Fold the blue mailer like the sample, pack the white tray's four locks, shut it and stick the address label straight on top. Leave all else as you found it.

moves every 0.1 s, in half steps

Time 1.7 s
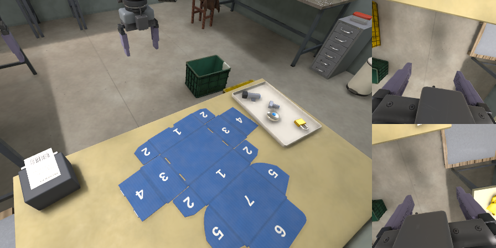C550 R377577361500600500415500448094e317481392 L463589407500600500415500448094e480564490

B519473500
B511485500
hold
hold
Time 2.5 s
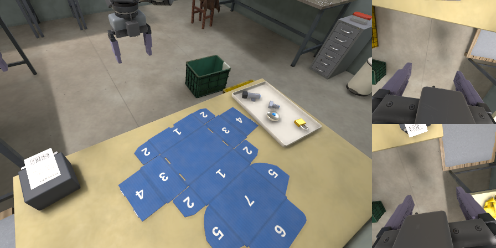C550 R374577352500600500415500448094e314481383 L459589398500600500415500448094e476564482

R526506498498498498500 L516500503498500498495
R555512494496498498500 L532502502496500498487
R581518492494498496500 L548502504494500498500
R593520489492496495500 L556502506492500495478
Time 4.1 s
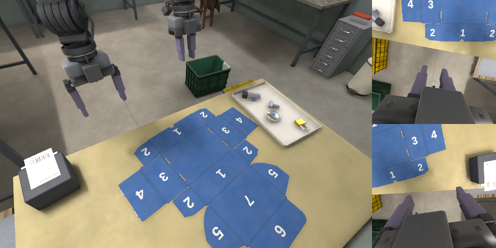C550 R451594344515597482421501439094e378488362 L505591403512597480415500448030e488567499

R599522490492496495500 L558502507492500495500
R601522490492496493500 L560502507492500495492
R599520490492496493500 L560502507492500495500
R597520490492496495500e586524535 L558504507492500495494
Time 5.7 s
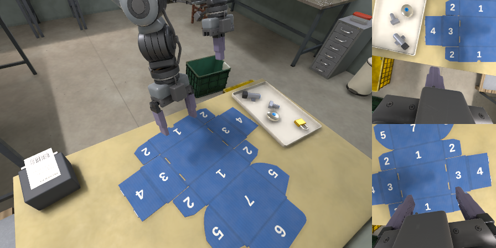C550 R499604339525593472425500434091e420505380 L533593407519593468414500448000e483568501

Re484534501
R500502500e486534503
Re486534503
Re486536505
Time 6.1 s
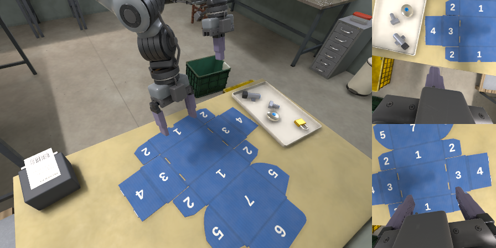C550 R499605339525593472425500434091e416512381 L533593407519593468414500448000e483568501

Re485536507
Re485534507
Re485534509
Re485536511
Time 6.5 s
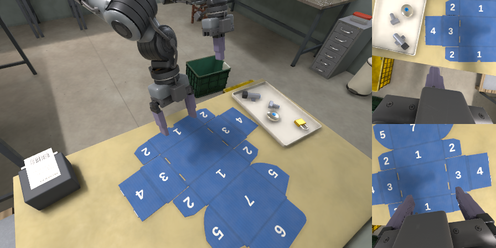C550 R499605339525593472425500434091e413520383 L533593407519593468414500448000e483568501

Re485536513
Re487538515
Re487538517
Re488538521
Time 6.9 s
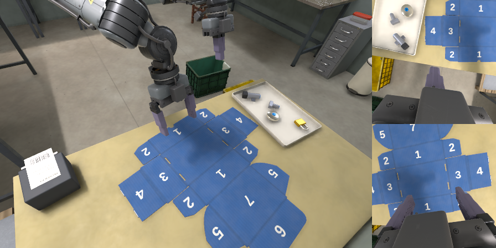C550 R499605339525593472425500434091e410528386 L533593407519593468414500448000e483568501

Re490538525
Re492538527
Re494538530
Re496536532
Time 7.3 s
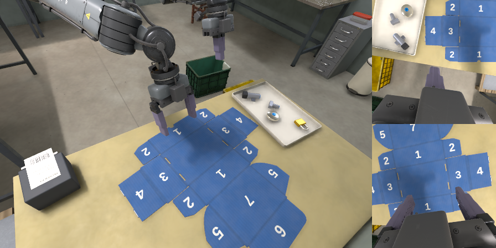C550 R499605339525593473425500434091e409536392 L533593407519593468414500448000e483568501

Re498532532
Re500530532
Re503528534
Re505524535
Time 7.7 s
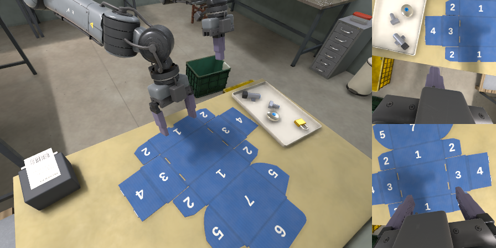C550 R499605339525593473425500434091e409543399 L533593407519593468414500448000e483568501

hold
Re501506510
hold
hold
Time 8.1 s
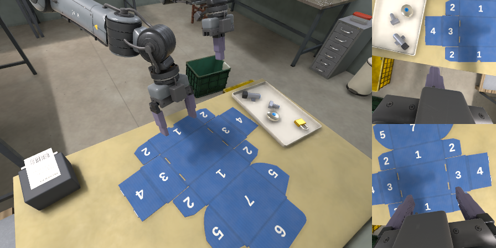C550 R499605339525593472425500434091e410545402 L533593407519593468414500448000e483568501

hold
R500506498e500508500 L500508500e504506502
R500520498e500522500 L500522500e504520502
R500538502e500536500 L500536500e502536502
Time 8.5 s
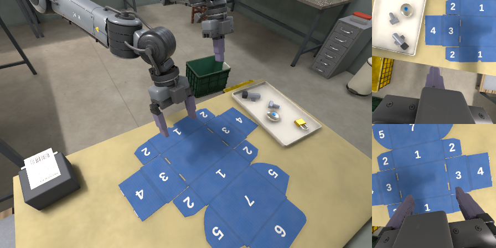C550 R499607339525593472425500434091e410547402 L533595407519593468414500448000e483570501

R500548502e500542500 L500546500e500542502
R500552500e500540500 L500552500e498542504
R500544498e500540500 L500546500e498540502
R500540500e500540500 L500540500e500540502
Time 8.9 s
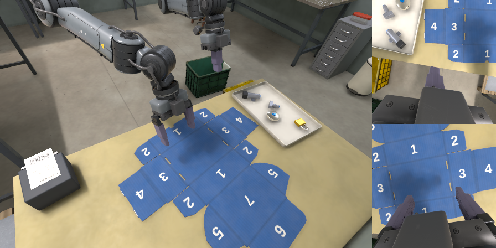C550 R499617339525593472425500434091e410556402 L533605407519593468414500448000e483579502

R500538500e500540500 L500538500e500540502
R500540500e500540500 L500538500e502540502
R500538500e500540500 L500538500e502540500
R500532500e500540500 L500532500e502540500
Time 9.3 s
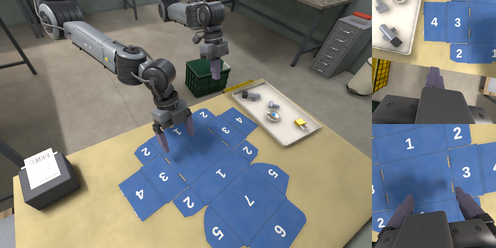C550 R499627339525593472425500434091e410565402 L533615407519593468414500448000e483588502

R500520500e498534500 L500520500e504532500
Le502516500
hold
hold
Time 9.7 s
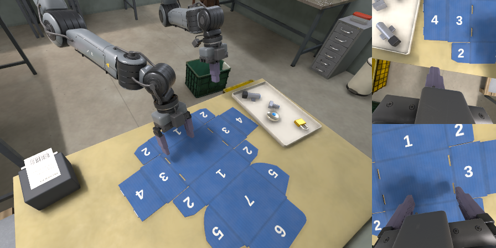C550 R499629339525593472425500434091e410569402 L533617407519593468414500448000e483592501

hold
hold
R498528506 L500500500
R497552510
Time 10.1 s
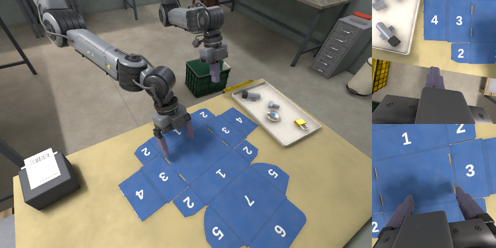C550 R499633340525593472425500434091e410570403 L533617407519593468414500448000e483592501

R497546508
R500526502
R500514498
R498514502
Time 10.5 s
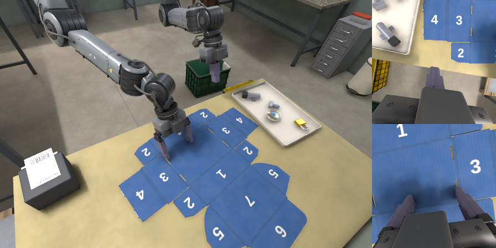C550 R499637340525593472425500434091e410569403 L533617407519593468414500448000e483592501

R487518513500504500500
R474522526500506500500
R457524543502508502500
R445526556504512504500
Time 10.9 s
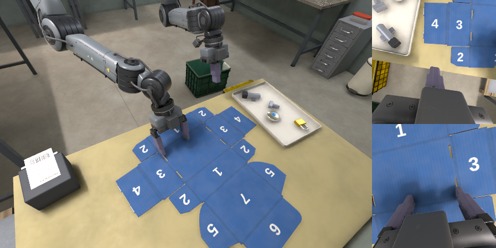C550 R494637345524592469422500438091e404575406 L534617406519593468414500448000e483592501

R441526562506512504500
R441526562506512504500
R441526562506514504500
R441526562508514505500
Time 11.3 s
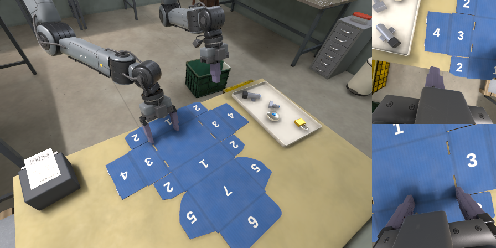C550 R484637356521592468416500445091e392583413 L533617406519593468414500448000e483592501

R443526562508512505500
R447526556506512504500
R452526550506510504500
R456526545506506504500
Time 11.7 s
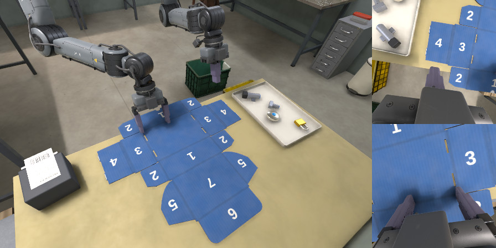C550 R476637365518593467412500452091e383587418 L534617406519593468414500448000e483592501

R469526534
hold
hold
hold
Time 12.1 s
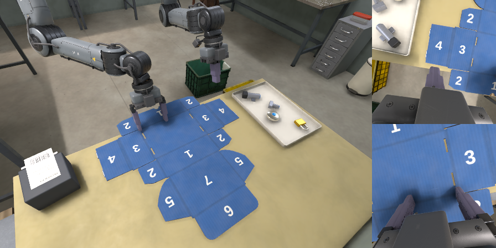C550 R474637366518593467412500452091e380588419 L533617406519593468414500448000e483592501

R487500515 L501508490
R487476511506502502491 L506514470500500498500
R493456485502500500500 L512516451498500498500
R497452456498498500473 L521516437496500498500
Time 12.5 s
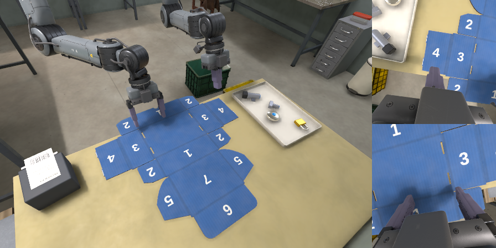C550 R472633367517594469412500453091e381589420 L535620400520592468414500448000e486592496

R495470429 L519518433496500498500
R491494415498498498460 L517520437496500498500
R491504409496496498470 L517520437496500498500
R489504405496496498467 L519520435496500498500
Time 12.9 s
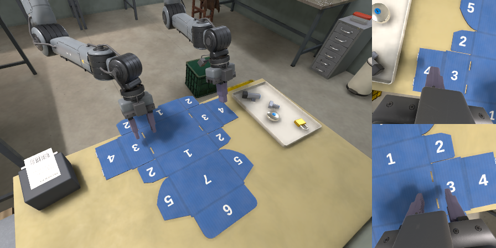C550 R471630346519593467413500450040e385586416 L539624384522591465414500448000e489588485

R492502403496498498500 L519518435496500498500
R491504405496498498478 L519518437
R491504405496498498500 L517520437496500498500
R489504407496498498485 L517520437
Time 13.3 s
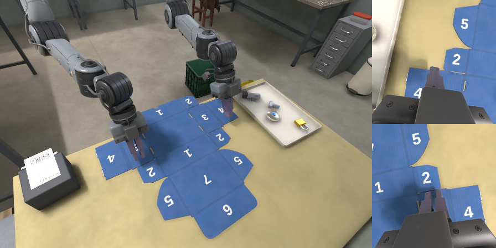C550 R469630325521591465414500449004e391581407 L544629369523590463414500448000e493583473

R490502421496496500500 L516516447496500498500
R495502441496498500500 L513510461
R498502470 L505508482
L500502496
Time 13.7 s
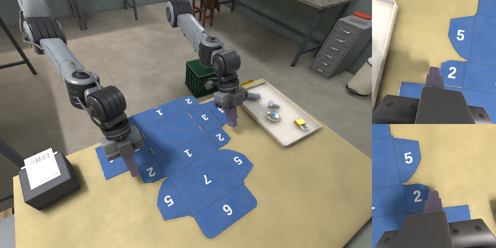C550 R468631314522591464415500448000e394575399 L546631362524589462414500448000e495578465

R498500502
hold
R500504500 L500504500
R500522506504500502500 L494522502504500502500
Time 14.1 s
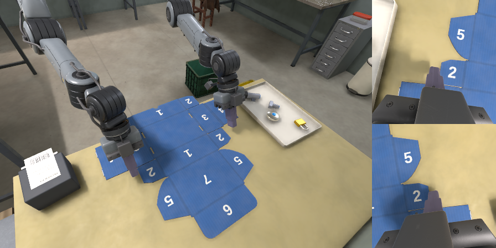C550 R467632314521591464415499448000e394575399 L546632362524589462414500448000e495578466

R497538512506500502500 L490538505506500504500
R499534510504500502500 L492534503504500502500
R504524506 L494522502
R510510505 L492510495
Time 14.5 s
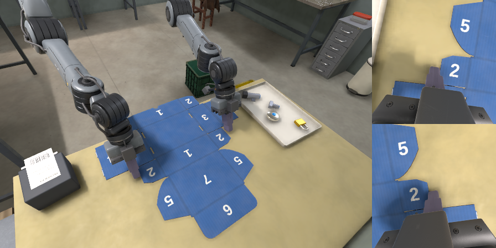C550 R467638316520592466415499448000e395574399 L544638363522591464415500448000e495577464

R513504507 L489504493
R515504507 L489504491
R511502507
R511500507
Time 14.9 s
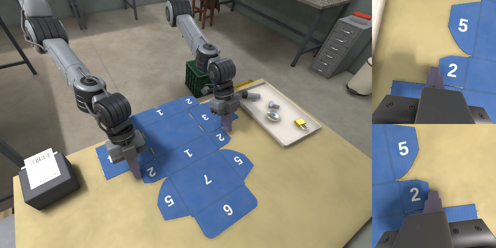C550 R468638316519592466414499448000e395574399 L543638362523591465415501448000e495577464

R510494507
R511484507
R513476507
R515472509
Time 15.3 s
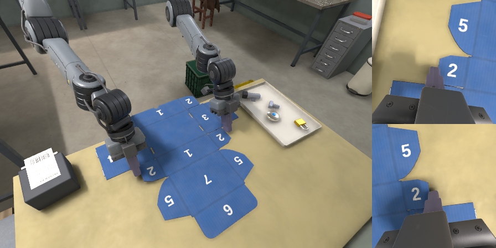C550 R468635316519592466414498448000e395574399 L543638362523591465415501448000e495577464

R519470512
R521470514 L496504498
R525470516
R531472518 L500504500
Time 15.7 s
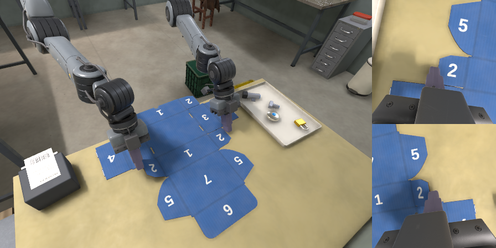C550 R472627319519592466414498448000e396575400 L543638362523591465415501448000e495577464

R538474523
R544480527 L502504500
R548490530
R548502530
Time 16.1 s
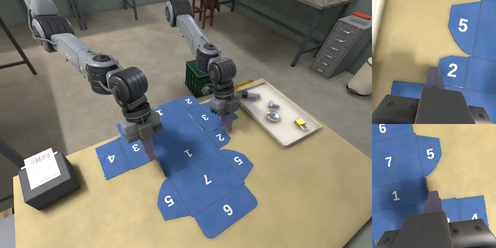C550 R479623323520592466415499448000e400573401 L543638362522591464414501448000e495577464

R544506528
R540516525
R536526523e516488497
R529532518
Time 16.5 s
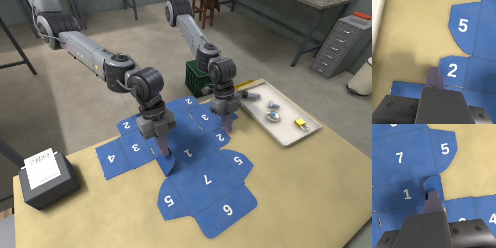C550 R489628329520592466415499448000e405571401 L543638362522591464414500448000e494577464

R523534514
R517534511
R510532507
R506524502
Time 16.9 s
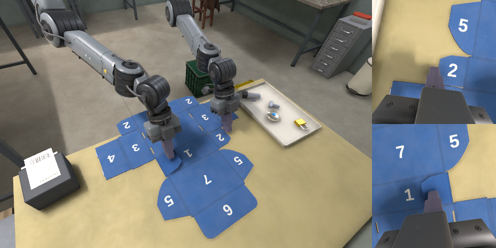C550 R492635331520592466415499448000e408569401 L543638362522591464414500448000e494577464

R502516500 L500504500
R500510500 L498504498
R500512502 L494504496
R500512502 L492504495
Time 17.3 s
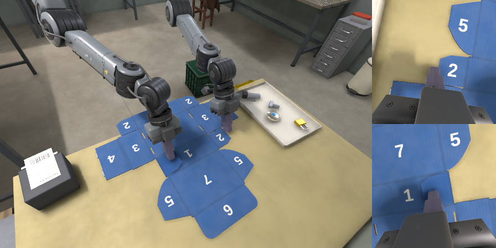C550 R493636331520592466415499448000e409569401 L543638362522591465415501448000e494576464

hold
L492500495
L492496495
L492486495
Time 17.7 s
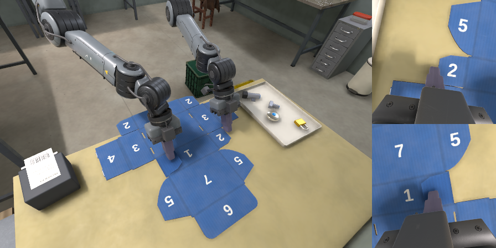C550 R493636331520592466415499448000e409569401 L543637362523591465415501448000e495577464

L490476495
L489472493
L485472493
L481470490
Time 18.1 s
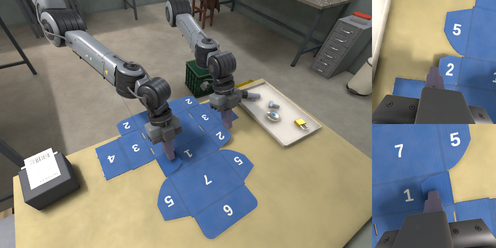C550 R493636331520592466414499448000e409569401 L542632361523591465415501448000e494577464

L477470488
L471472484
L466476479
R500512502 L458480475
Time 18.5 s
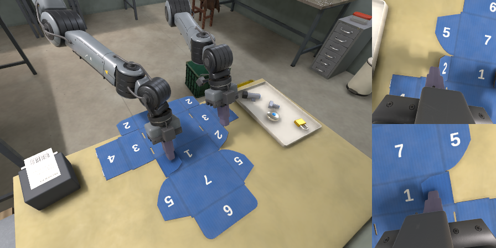C550 R493636331520592466414499448000e409569401 L537625358523591465415501448000e494576463

L452488472
L452498474
L458506477
L460518479
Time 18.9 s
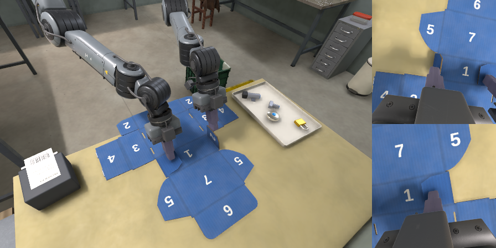C550 R493636331520592466415499448000e409569401 L526625352522591464415501448000e491574459

L464526479
L471532484
L479534488
L485534493
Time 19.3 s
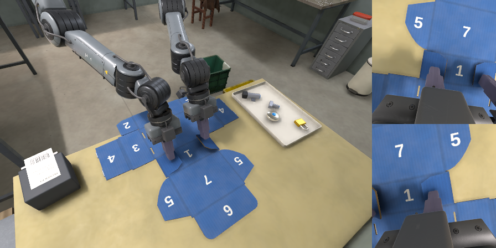C550 R493636331520592466415500448000e409569401 L520632348522591464415500448000e488572455

L488532495
R500510502 L494526498
R500506502 L500518500
hold
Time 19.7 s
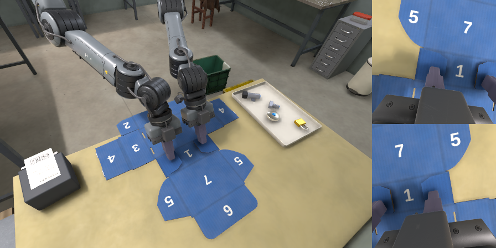C550 R493636331520592466415499448000e409569401 L519636347522591464414500448000e487570454

L502508502
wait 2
R498494502 L504494504
R494478500 L506478504
R489458493 L511460507
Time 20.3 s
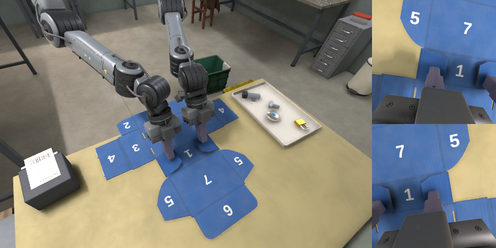C550 R492634331520592466415499448000e408570401 L519634348522591464414500448000e487571454

R481446488 L519446512
R469442480 L531440518
R456446478 L538444529
R436462501 L530464556
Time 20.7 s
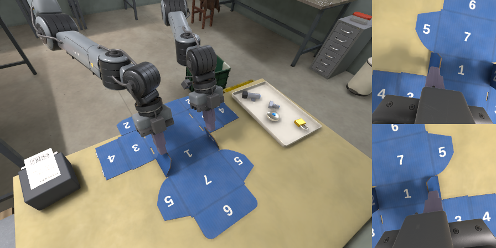C550 R487623328520592466415499448000e403572401 L525623351522591464414500448000e490574459

R420488528 L514488583
R416512550504500502500 L496512598504500502500
R420524554506500502500 L489524595506500504500
R428532551506500502500 L487532587508500505500
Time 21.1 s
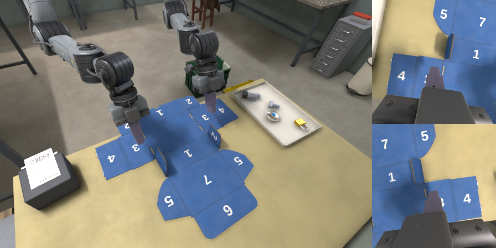C550 R468621336520593468415500448000e390583412 L526621372521592466414500448000e490584476

R430538553508500505500 L483538587510500505500
R429540557508500507500 L481540589510500505500
R429540559508500507500 L483542591512500505500
R429540557508500505500 L483540589511500507500
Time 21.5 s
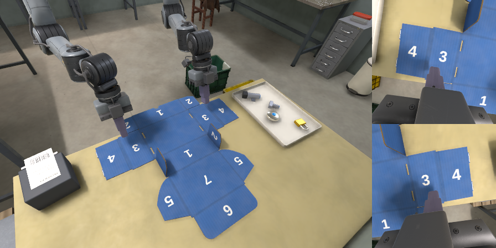C550 R454629347516595472415500448000e379590425 L523629389518594471414500448000e486590491

R434538551508500505500 L484536581510498507500
R459524531 L490522549
L497508516
R502498496
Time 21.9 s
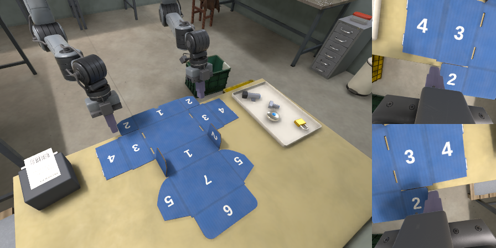C550 R442635356514596476415500447000e374592433 L520635403514596477415500448000e483592500

hold
R500504502 L500502500
R504512498 L500510498
R507518492 L503518490
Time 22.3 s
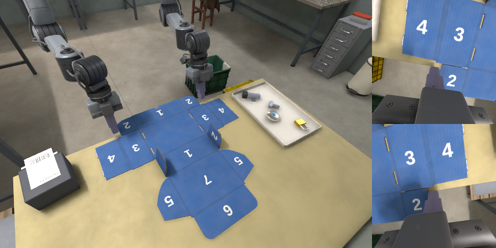C550 R443636355514596477415500448000e374592432 L520636403515596477415500448000e483592500

R507518492 L503520490
R504518498 L498520496
R508512505 L492512497
R511504509 L487504493
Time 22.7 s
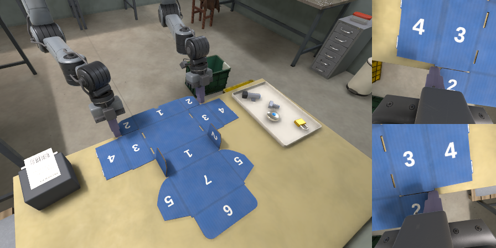C550 R444639355514596476415499448000e373592431 L520640401514596477415500448000e482592499

hold
R510500505 L492500495500502500500
L492496495
L492490495
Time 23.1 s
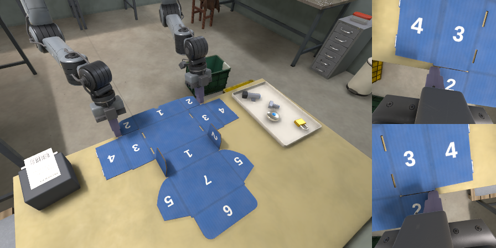C550 R444639355513596476415499448000e373592430 L520639401515596477415501448000e483592499

L492480493
L490474493
L489470491
L487468491
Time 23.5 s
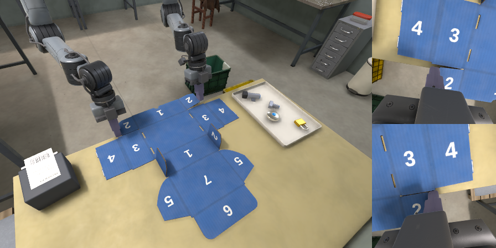C550 R444639355513596476415498448000e373592430 L519634400515596477415501448000e485592498

R508500505 L483468489
R506500502 L479468486
R504500502 L473470484
R502500500 L468472479
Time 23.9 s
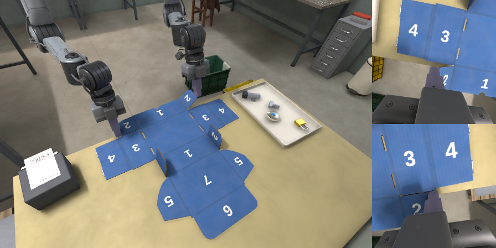C550 R445639355513596476415499448000e373592430 L515627398515596477415501448000e488591497

L462478477
L458486475
L456496472
L456506472
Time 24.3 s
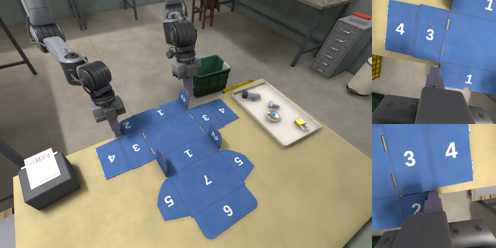C550 R445639355514596476415499448000e373592431 L506624393515596477415501448000e490590492

L460516475
L466526479
L471532484
L477536486
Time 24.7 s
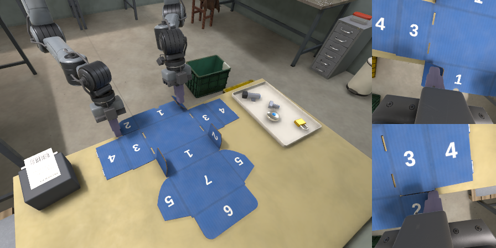C550 R445639355514596476415499448000e373592431 L499628388515596477415501448000e488589489

L485536491
L488534495
L494528498
L498518500
